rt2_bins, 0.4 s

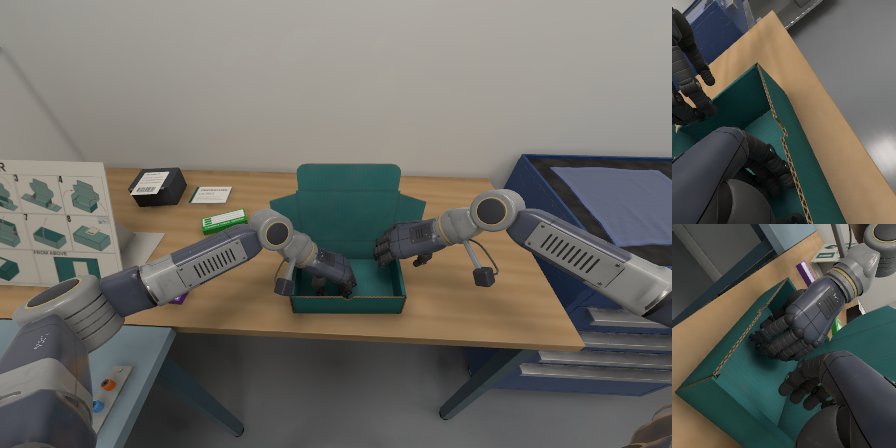R 495 -146 89, 29 2 -96, 1 100 3, 62, tips 14 8 124, 21 85 125, 4 85 125, -12 86 122, -28 88 109. L 459 3 18, 0 1 -100, -5 100 1, 23, tips 14 -28 124, 21 -65 125, 4 -66 125, -12 -66 122, -28 -69 109. Base. Camera 111 -1 587, 71 0 -70, -1 -100 0

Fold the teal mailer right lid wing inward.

0 124 118 154 157 163 131 92 128 128 128 128 128 128 128 128 128 128 128 128 128 128 128 128 128 128 128 128 128 188 129 127 129 128 127 128 128 128 128 128 128 128 128 128 128 128 128 128
